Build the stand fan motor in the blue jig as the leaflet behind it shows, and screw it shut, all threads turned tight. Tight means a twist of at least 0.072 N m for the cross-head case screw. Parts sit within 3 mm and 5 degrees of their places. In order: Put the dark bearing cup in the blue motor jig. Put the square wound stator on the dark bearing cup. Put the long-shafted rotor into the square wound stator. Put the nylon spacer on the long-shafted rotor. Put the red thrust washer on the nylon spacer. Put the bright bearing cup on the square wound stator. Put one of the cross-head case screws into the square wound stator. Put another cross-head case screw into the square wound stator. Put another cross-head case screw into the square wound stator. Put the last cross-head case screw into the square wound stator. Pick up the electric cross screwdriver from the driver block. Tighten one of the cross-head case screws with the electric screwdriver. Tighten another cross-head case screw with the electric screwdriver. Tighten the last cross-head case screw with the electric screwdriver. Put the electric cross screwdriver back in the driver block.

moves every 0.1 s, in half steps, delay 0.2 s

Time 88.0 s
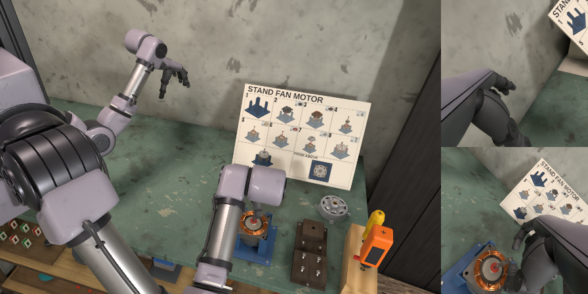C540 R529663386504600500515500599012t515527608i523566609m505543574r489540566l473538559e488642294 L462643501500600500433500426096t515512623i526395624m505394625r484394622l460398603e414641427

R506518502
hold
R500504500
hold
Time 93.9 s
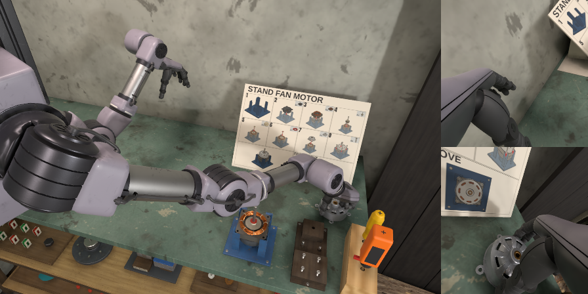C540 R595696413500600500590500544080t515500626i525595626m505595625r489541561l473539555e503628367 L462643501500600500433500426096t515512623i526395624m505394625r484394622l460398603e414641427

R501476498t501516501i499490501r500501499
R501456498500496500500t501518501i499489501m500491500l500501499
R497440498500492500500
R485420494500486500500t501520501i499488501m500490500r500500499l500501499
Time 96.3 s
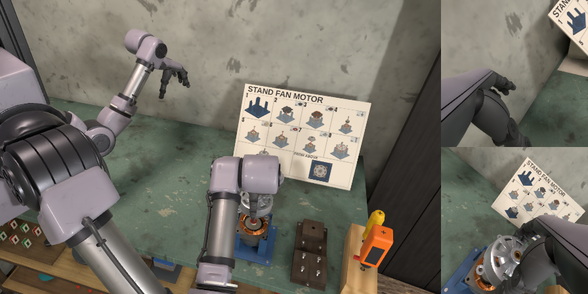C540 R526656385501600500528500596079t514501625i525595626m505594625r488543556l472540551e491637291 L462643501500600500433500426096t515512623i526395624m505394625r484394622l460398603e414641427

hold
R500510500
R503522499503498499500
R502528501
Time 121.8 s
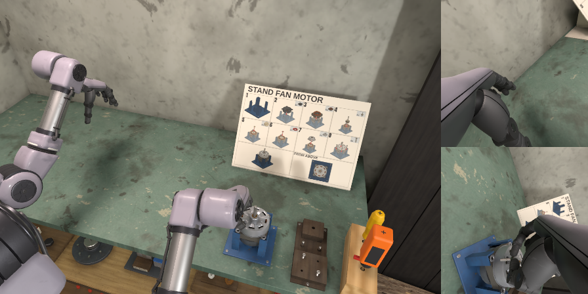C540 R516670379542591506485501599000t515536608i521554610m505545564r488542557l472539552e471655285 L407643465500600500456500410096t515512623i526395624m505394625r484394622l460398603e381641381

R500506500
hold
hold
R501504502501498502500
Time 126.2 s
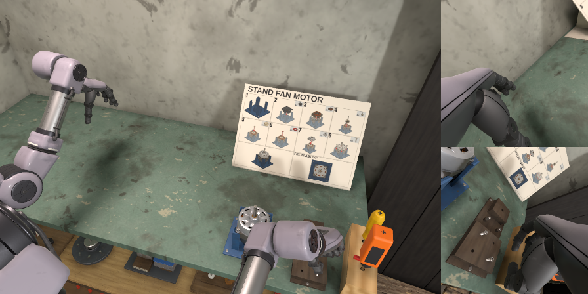C540 R568683355536591479550500587009t516530608i522563610m505544574r489540566l473537559e490641279 L407643465500600500456500410096t515512623i526395624m505394625r484394622l460398603e381641381

R498528501
R498514501
hold
hold
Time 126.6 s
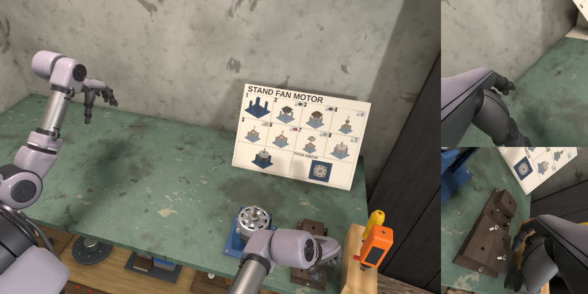C540 R569689355536591478552500585009t516530608i522563610m505544574r489540566l473537559e487644282 L407643465500600500456500410096t515512623i526395624m505394625r484394622l460398603e381641381

hold
R501508502
R501514502t500503500i500498500
R500518503t500506500i500495500
R501516502i500495500
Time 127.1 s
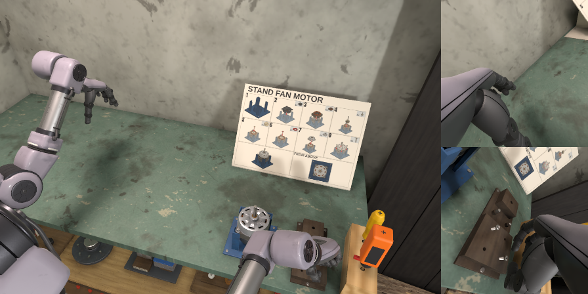C540 R569691355536591478552500585009t516530608i522563610m505544574r489540566l473537559e487645283 L407643465500600500456500410096t515512623i526395624m505394625r484394622l460398603e381641381

R500510500i500495500
Rt500502500i500495500
Rt500502500i500495500
Rt500502500i500494500
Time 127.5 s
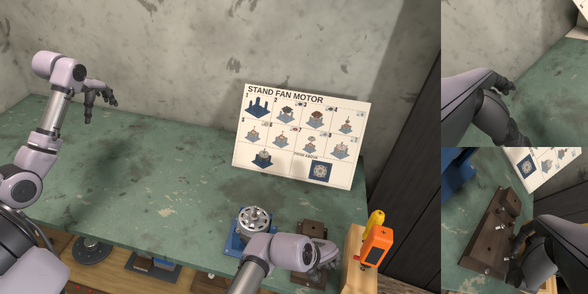C540 R569693355536591478552500585000t516535609i522557610m505544574r489540566l473537559e486646285 L407643465500600500456500410096t515512623i526395624m505394625r484394622l460398603e381641381

Rt500503500i500495500
Rt500501499i500498499
Rt501504497i500497497m500500497r500501498l500500498
Rr500500497
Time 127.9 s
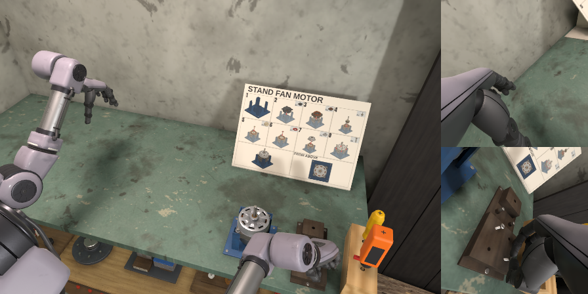C540 R569693356536591478552500585000t515536610i521553611m505544574r489540566l473537559e486646285 L407643465500600500456500410096t515512623i526395624m505394625r484394622l460398603e381641381

Rt501506497i500495497m500500497l500500497
Rm500500497r500500497
Rm500500497r500500497l500500498
Rm500500497l500500498
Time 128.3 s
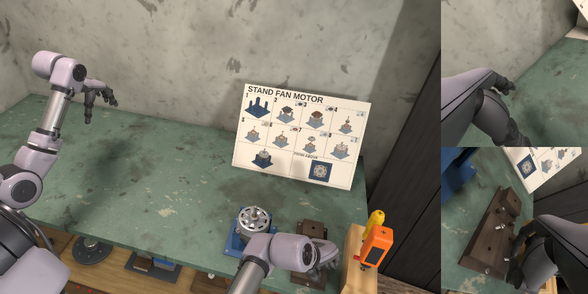C540 R569693355536591478552500585000t515536609i521553610m505544571r489540563l473537557e486646285 L407643465500600500456500410096t515512623i526395624m505394625r484394622l460398603e381641381

Rm500500497r500500497l500500498
hold
Rm500500497r500501498l500501498
R500490500
R500476500
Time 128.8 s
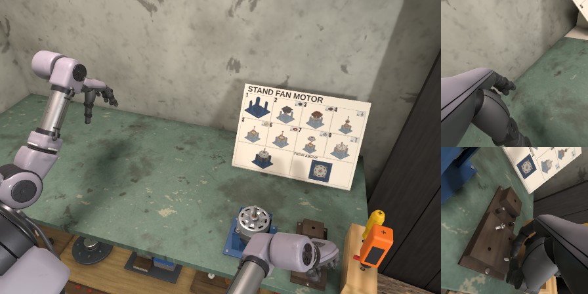C540 R569693355536591478552500585000t515536609i521553610m505544567r489540559l473537554e486646285 L407643465500600500456500410096t515512623i526395624m505394625r484394622l460398603e381641381

R500458500500502500500m500501499r500501499l500501499
R500442500500506500500
R501420502500514500500
R498408507500520500500
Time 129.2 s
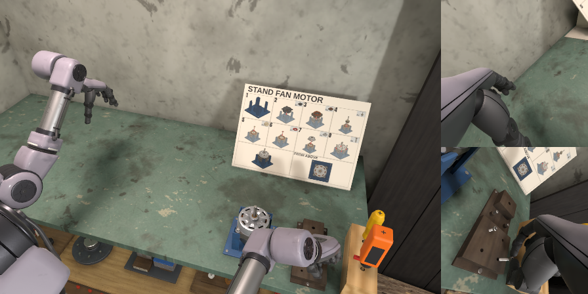C540 R569687355536591478553500585000t515536609i521553610m505544564r488542558l473539553e487644283 L407643465500600500456500410096t515512623i526395624m505394625r484394622l460398603e381641381

R488406523500524500500
R477414541498528501500
R463442565498532501500
R450464584500536500500
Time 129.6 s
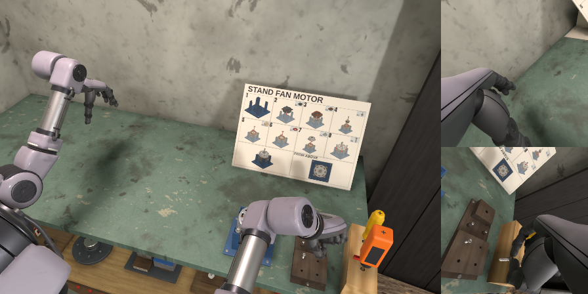C540 R567668358532591473565499576000t515536609i521553610m505545564r488542557l472539552e492641285 L407643465500600500456500410096t515512623i526395624m505394625r484394622l460398603e381641381

R440486587498536501500
R433496585497536500500
R424500577497536500500
R414500572499536498500
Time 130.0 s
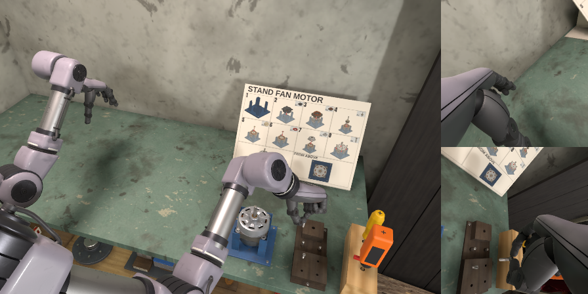C540 R556661374523591466582500557000t515536609i521553610m505545564r488542557l472539552e482647314 L407643465500600500456500410096t515512623i526395624m505394625r484394622l460398603e381641381

R411500559499534498500
R408502549498532501500
R405510543498528501500
R416520537500524500500
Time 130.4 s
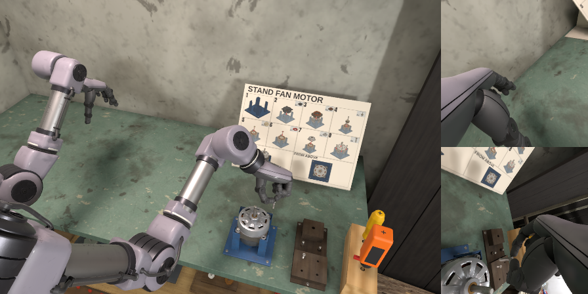C540 R538661388514591461594500533000t515536609i521553610m505545564r488542557l472539552e466647336 L407643465500600500456500410096t515512623i526395624m505394625r484394622l460398603e381641381

R443538522500518500500
R469548513498514501500
R487544506498508501500
R497530503
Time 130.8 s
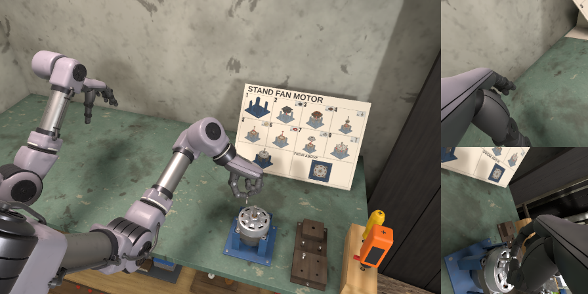C540 R522667394508591459598500517000t515536609i521553610m505545564r488542557l472539552e453646345 L407643465500600500456500410096t515512623i526395624m505394625r484394622l460398603e381641381

R500516500
hold
hold
hold
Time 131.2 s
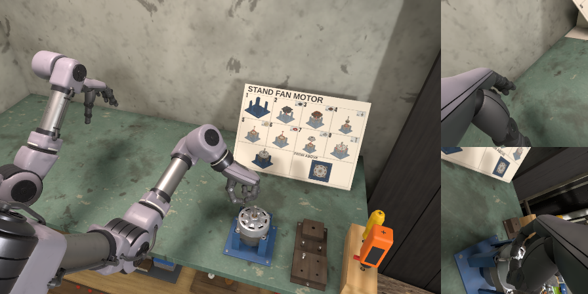C540 R521672395506591458599500515000t515536609i521553610m505545564r488542557l472539552e452646345 L407643465500600500456500410096t515512623i526395624m505394625r484394622l460398603e381641381

hold
R502506499501500502500
R504510499
R504510499
R502510499
R500514500
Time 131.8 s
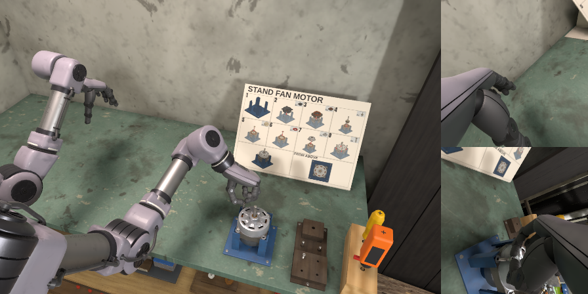C540 R521673395506591459599501515000t515536609i521553610m505545564r488542557l472539552e452646344 L407643465500600500456500410096t515512623i526395624m505394625r484394622l460398603e381641381

R500518500
R500520500
R500518500
R500510500
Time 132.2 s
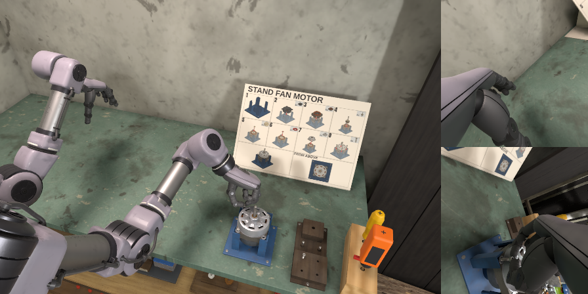C540 R522676395506591459599501515000t515536609i521553610m505545564r488542557l472539552e452647344 L407643465500600500456500410096t515512623i526395624m505394625r484394622l460398603e381641381

Rt503507497i500495498
hold
hold
R500498500t500503498i500497498
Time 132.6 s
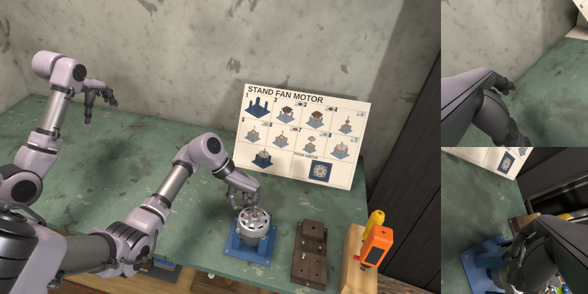C540 R522679395506591459599501515000t516536609i521553610m505545564r488542557l472539552e452647343 L407643465500600500456500410096t515512623i526395624m505394625r484394622l460398603e381641381

Rt499500500i500500499
Rt499499500
Rt499499500i500501500
Rt500498500i500502500
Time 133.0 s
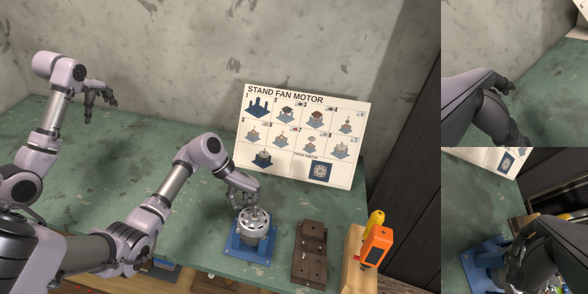C540 R522679395506591459599501515000t516536609i521553610m505545564r488542557l472539552e452647343 L407643465500600500456500410096t515512623i526395624m505394625r484394622l460398603e381641381

Rt500496500i501505500m500499503r500499503l500499502
Rt500495500i501507500m500499506r500499505l500499504
Rt500497500m500500506r500498506l500499505
R500494500t500500499m500500506r500499505l500499505
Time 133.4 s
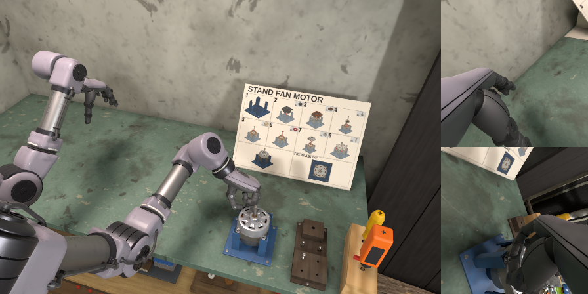C540 R522678395506591459599501515002t515533609i522557610m505544566r488541559l473539553e452647343 L407643465500600500456500410096t515512623i526395624m505394625r484394622l460398603e381641381

R500484500m500500504r500500504
R507472502501500502500t500499500i500502500m500500503
R521460503505496503500m500500502l500500501
R547466503511492504500r500500501
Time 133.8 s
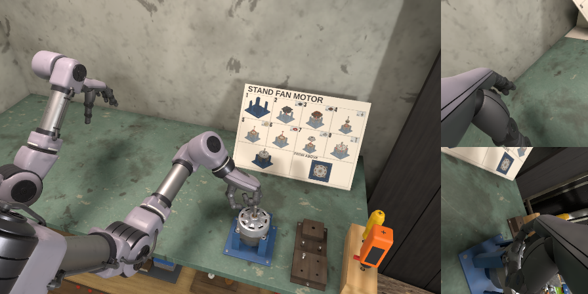C540 R522677395506591459599501515006t515532608i522561610m505544572r489540565l473537559e452647343 L407643465500600500456500410096t515512623i526395624m505394625r484394622l460398603e381641381

R575490502518486506500t500499500
R592510501523482509500
R597516494527480511500
R590518482530478511500
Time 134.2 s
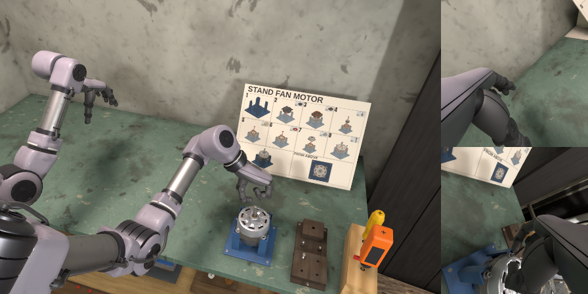C540 R531672396505594466598502521008t515530609i522563610m505544574r489540566l473537559e460645342 L407643465500600500456500410096t515512623i526395624m505394625r484394622l460398603e381641381

R580520461530478511500
R566520442530478511500
R553520424530478511500
R540520411530478511500
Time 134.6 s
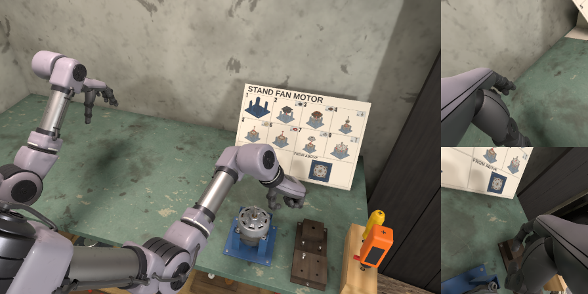C540 R550675393500599486593505537008t515530608i522563610m505544574r489540566l473537559e476645330 L407643465500600500456500410096t515512623i526395624m505394625r484394622l460398603e381641381

R532522405530478511500
R524530414526482509500
R515542440521486509500
R509548467514490507500
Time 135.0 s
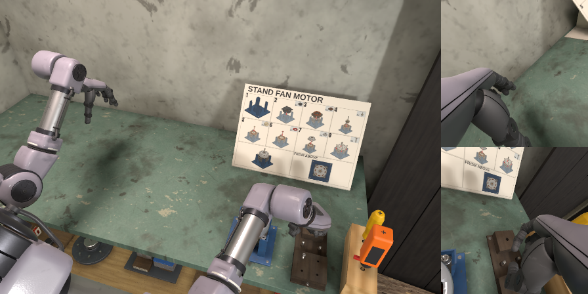C540 R559680376493600507585502552008t515530608i522563610m505544574r489540566l473537559e489644297 L407643465500600500456500410096t515512623i526395624m505394625r484394622l460398603e381641381

R506540485508496504500
R502526496
hold
hold
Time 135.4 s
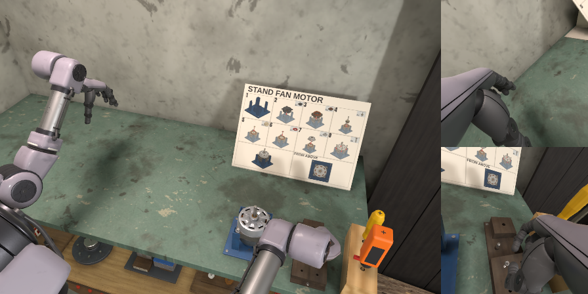C540 R562689367488598517581500559008t515530608i522563610m505544574r489540566l473537559e492641284 L407643465500600500456500410096t515512623i526395624m505394625r484394622l460398603e381641381

hold
hold
R498508501
R498516501499500498500t500502500i500498500
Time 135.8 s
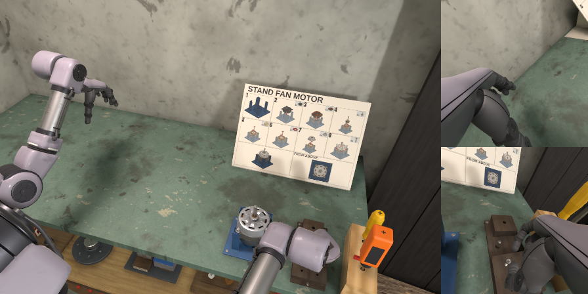C540 R562690367488598517581500559008t515530608i522563610m505544574r489540566l473537559e492641284 L407643465500600500456500410096t515512623i526395624m505394625r484394622l460398603e381641381

R498520501t500505500i499494500
R500518500t500505500
R500510500t500504500i499494499
Ri499494499
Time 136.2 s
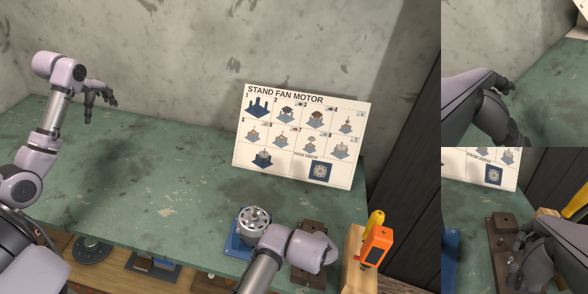C540 R561693368488598517581500559004t515533608i522559610m505544574r489540566l473537559e491642286 L407643465500600500456500410096t515512623i526395624m505394625r484394622l460398603e381641381

R501500502t500502500i499494500
Rt500503500
Rt500500499i500499499
Rt501503497i500498497m500500498r500500498l500500499
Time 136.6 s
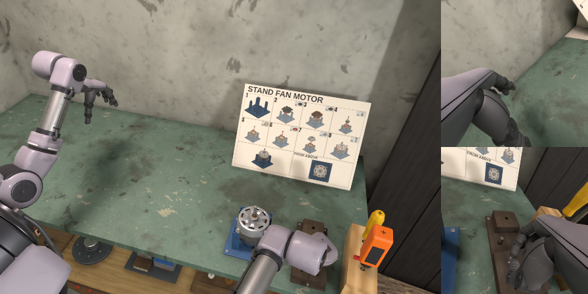C540 R562694368488598517581500559000t515535609i521553610m505544574r489540566l473537559e490643286 L407643465500600500456500410096t515512623i526395624m505394625r484394622l460398603e381641381

Rt501504497i500497497m500500497r500500497l500500497
Rt501505498i500496498m500500497
Rm500500497r500500497
Rm500500497r500500497l500500498
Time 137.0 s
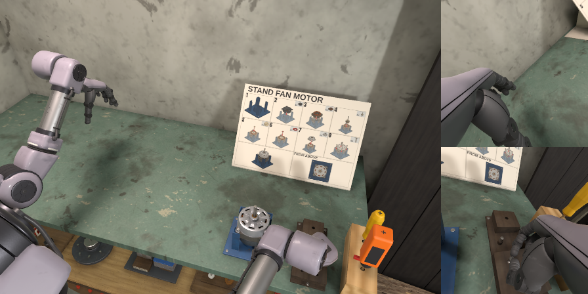C540 R562694368488598517581500559000t515535608i521553609m505544572r489540564l473537558e490643286 L407643465500600500456500410096t515512623i526395624m505394625r484394622l460398603e381641381

Rm500500497l500500498
Rm500500497r500500497l500500498
hold
Rm500500497r500501497l500501498
R499500498
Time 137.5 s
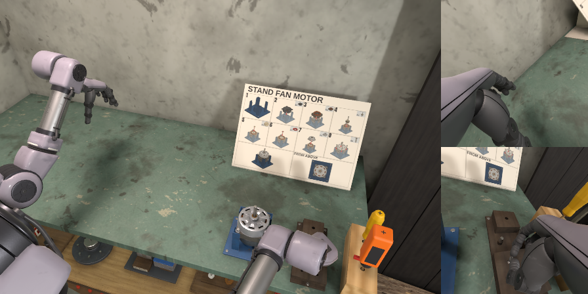C540 R562694368488598517581500559000t515535608i521553609m505544568r489540561l473537555e490643286 L407643465500600500456500410096t515512623i526395624m505394625r484394622l460398603e381641381

R499490498
R500478500
R498462501500502500500m500501499r500501500l500501499
R491446502500508500500
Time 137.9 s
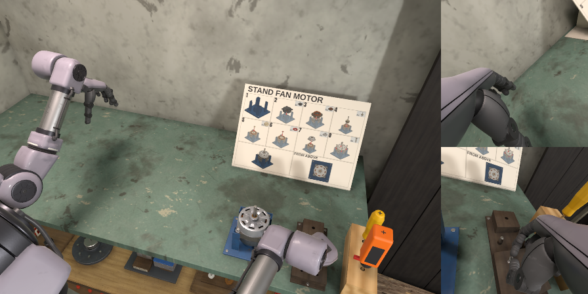C540 R561693367488598517581500559000t515535608i521553609m505544565r488541558l473538553e491642285 L407643465500600500456500410096t515512623i526395624m505394625r484394622l460398603e381641381

R474436503500518500500
R455436506500526500500
R441450511500532500500
R431464514498534501500
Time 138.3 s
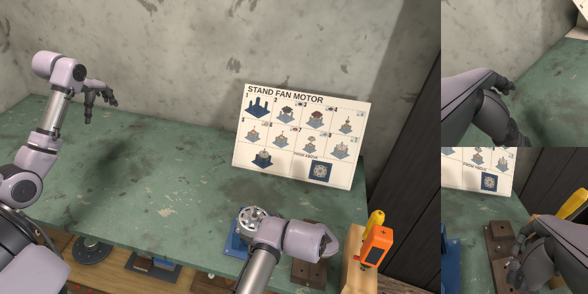C540 R558681368490598518586499551000t515535608i521553610m505545564r488542558l472539552e491641281 L407643465500600500456500410096t515512623i526395624m505394625r484394622l460398603e381641381

R424472515500536503500
R422474513501534502500
R431482511500526500500
R445492510498520501500
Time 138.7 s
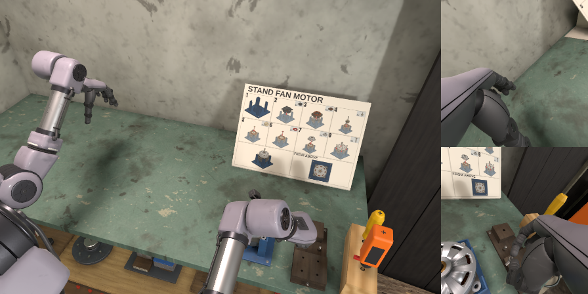C540 R545673370494598520595500530000t515535608i521553610m505545564r488542558l472539552e484647284 L407643465500600500456500410096t515512623i526395624m505394625r484394622l460398603e381641381

R467506507498512501500
R488516505
R498514501
R500506500
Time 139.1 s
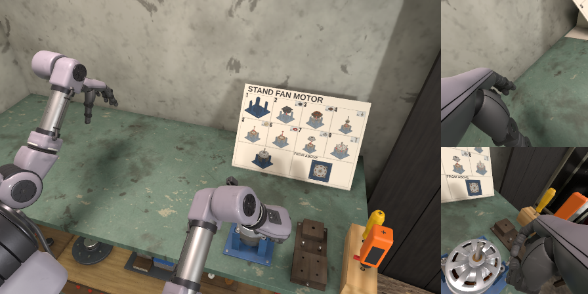C540 R534671372497598521599500515000t515535608i521553610m505545564r488542558l472539552e472655292 L407643465500600500456500410096t515512623i526395624m505394625r484394622l460398603e381641381

hold
hold
R500506503498500504500
R500510506498500507500
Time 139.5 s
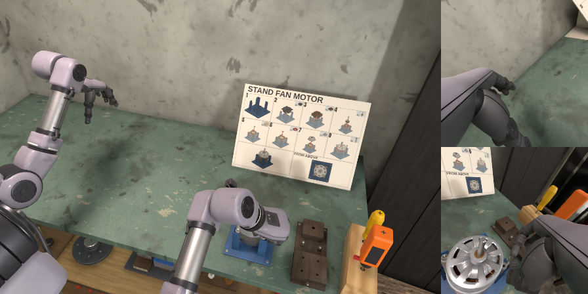C540 R533673372497598520599500515000t515535608i521553610m505545564r488542558l472539552e471655292 L407643465500600500456500410096t515512623i526395624m505394625r484394622l460398603e381641381

R501512504
R501514502
R500518500
R500518500
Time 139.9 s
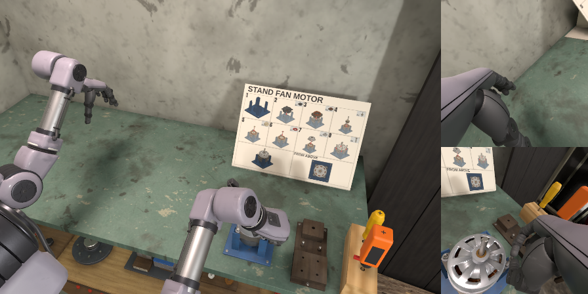C540 R533675373494598519599503515000t515535608i521553610m505545564r488542558l472539552e471655293 L407643465500600500456500410096t515512623i526395624m505394625r484394622l460398603e381641381

R500512500
hold
hold
Rt501503499i500497498
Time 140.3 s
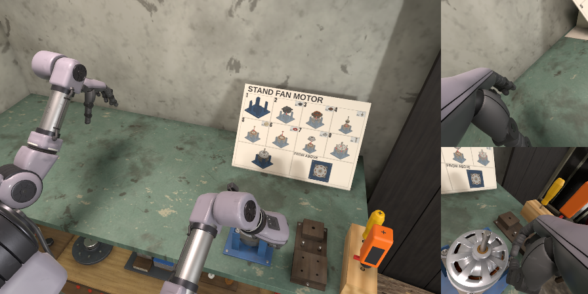C540 R533678373494598519599503515000t515535608i521553610m505545564r488542558l472539552e470656293 L407643465500600500456500410096t515512623i526395624m505394625r484394622l460398603e381641381

R500498500t500501499i500499499
Rt500499500i500501500
hold
Rt500499500i500502500
Rt500496500i500506500m500499504r500499503l500499503
